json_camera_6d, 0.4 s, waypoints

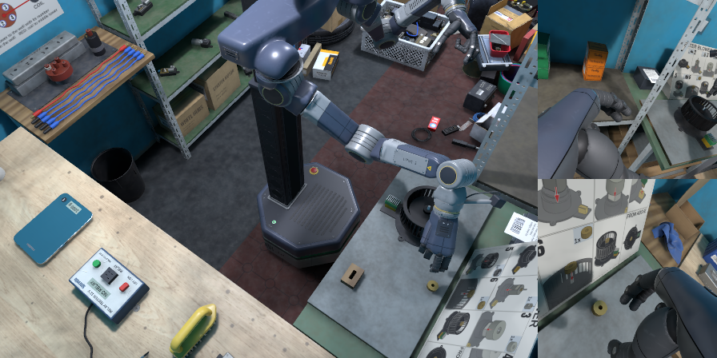R 435 198 1073, 10 56 82, -31 80 -51, 46, tips 15 16 125, 24 77 126, 6 77 125, -10 41 65, -22 39 60. L 569 -388 1296, -44 89 15, -79 -46 40, 80, tips 15 1 125, 24 -94 125, 6 -94 125, -10 -40 66, -21 -39 59. Base. Camera 2060, -10 -56 -82
{"right": {"position": [0.435, 0.198, 1.073], "rotation": [0.947, 0.198, -0.254, -0.305, 0.804, -0.510], "gripper": 0.046, "thumb": [0.015, 0.016, 0.125], "index": [0.024, 0.077, 0.126], "middle": [0.006, 0.077, 0.125], "ring": [-0.010, 0.041, 0.065], "little": [-0.022, 0.039, 0.060]}, "left": {"position": [0.569, -0.388, 1.296], "rotation": [-0.426, -0.062, -0.903, -0.791, -0.459, 0.405], "gripper": 0.080, "thumb": [0.015, 0.001, 0.125], "index": [0.024, -0.094, 0.125], "middle": [0.006, -0.094, 0.125], "ring": [-0.010, -0.040, 0.066], "little": [-0.021, -0.039, 0.059]}, "base": [0.000, 0.000, 0.000]}

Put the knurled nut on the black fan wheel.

{"right": {"position": [0.438, 0.262, 1.088], "rotation": [0.947, 0.201, -0.250, -0.306, 0.804, -0.509], "gripper": 0.046, "thumb": [0.015, 0.017, 0.125], "index": [0.024, 0.078, 0.126], "middle": [0.006, 0.077, 0.125], "ring": [-0.010, 0.041, 0.065], "little": [-0.021, 0.039, 0.059]}, "left": {"position": [0.569, -0.387, 1.296], "rotation": [-0.426, -0.063, -0.903, -0.790, -0.460, 0.405], "gripper": 0.080, "thumb": [0.015, 0.001, 0.124], "index": [0.024, -0.094, 0.126], "middle": [0.006, -0.095, 0.125], "ring": [-0.010, -0.040, 0.066], "little": [-0.021, -0.039, 0.059]}, "base": [0.000, 0.000, 0.000]}
